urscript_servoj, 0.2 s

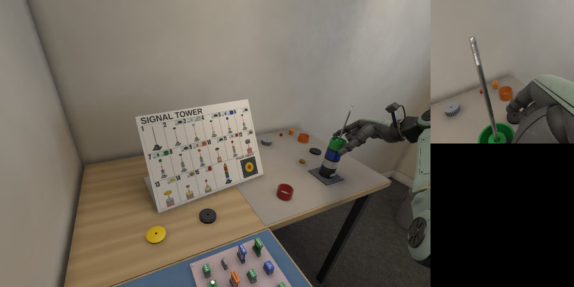R joints 59 -6 121 42 -80 9, 453 -246 156, 49 47 -74, 69 -72 -1, 83, tips 20 -13 147, 19 126 148, 8 53 89, -13 48 79. Torso joints 678. Base. Camera 68 477 515, 77 -41 -50, -45 -89 4
servoj([1.0273, -0.1026, 2.1128, 0.7324, -1.3994, 0.1485])
rq_move(72)
set_thumb([0.020, -0.013, 0.147])
set_index([0.019, 0.126, 0.148])
set_middle([0.008, 0.053, 0.089])
set_ring([-0.013, 0.048, 0.079])
set_torso([0.678])
set_base([0.000, 0.000, 0.0000])

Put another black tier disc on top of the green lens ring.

servoj([1.0411, -0.0955, 2.1086, 0.7397, -1.4099, 0.1412])
rq_move(74)
set_thumb([0.020, -0.009, 0.148])
set_index([0.020, 0.124, 0.149])
set_middle([0.008, 0.053, 0.090])
set_ring([-0.013, 0.048, 0.080])
